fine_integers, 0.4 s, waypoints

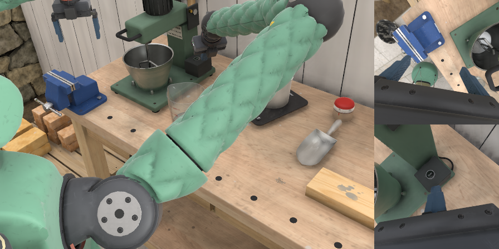R 901 -455 118, 54 16 -82, 24 -97 -3, 0. L 844 -50 267, 0 0 -100, 0 -100 0, 110. Camera -456 -378 873, 79 0 -61, -5 -100 -7
90109,-45493,11809,-28862,-3417,-8908,0,84361,-4974,26660,-31392,-3,32,11000

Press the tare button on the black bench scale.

80882,-50484,12318,-29487,-2179,-8015,3,84341,-4946,26685,-31391,6,48,11000
